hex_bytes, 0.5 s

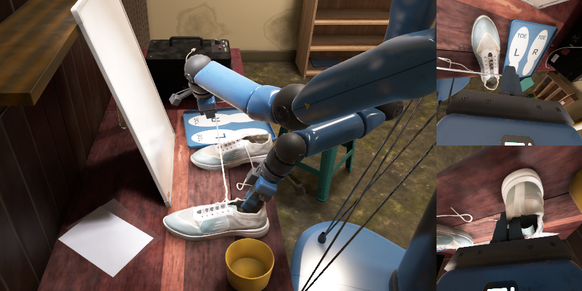R 88 767 759, -42 91 4, -13 -1 -99, 8. L -19 639 1022, 12 89 44, -15 -42 90, 0. Base. Camera 825, 1 60 80, 100 -1 0

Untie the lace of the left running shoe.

800800800800800800FFF866752B5E6C19A68D1FF5800800800
